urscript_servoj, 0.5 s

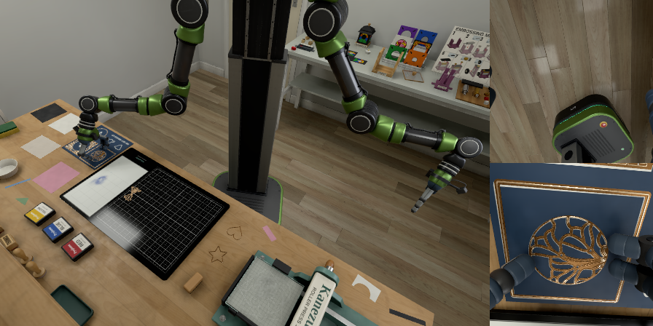R joints 77 10 83 36 -74 115, 253 -671 13, 0 0 -100, -96 27 0, 58, tips 0 -38 135, 12 36 136, -12 38 136. L joints 72 30 66 39 -108 76, 311 715 87, 1 1 -100, 76 -64 0, 126, tips 0 75 145, 12 -74 147, -12 -74 147. Torso joints 637. Base. Camera 1044 95 898, -70 -8 -71, -15 99 4
servoj([1.3354, 0.1694, 1.4566, 0.6231, -1.2987, 2.0064]) # right
rq_move(138) # right
set_thumb([0.000, -0.038, 0.135]) # right
set_index([0.012, 0.036, 0.136]) # right
set_middle([-0.012, 0.038, 0.136]) # right
servoj([1.2580, 0.5244, 1.1488, 0.6840, -1.8851, 1.3246]) # left
rq_move(0) # left
set_thumb([0.000, 0.075, 0.145]) # left
set_index([0.012, -0.074, 0.147]) # left
set_middle([-0.012, -0.074, 0.147]) # left
set_torso([0.637])
set_base([0.000, 0.000, 0.0000])

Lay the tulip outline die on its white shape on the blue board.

servoj([1.2700, -0.0001, 1.7422, 0.6903, -1.2476, 1.9079]) # right
set_thumb([0.000, -0.038, 0.136]) # right
set_index([0.012, 0.036, 0.137]) # right
set_middle([-0.012, 0.037, 0.137]) # right
set_base([0.000, 0.000, 0.0005])
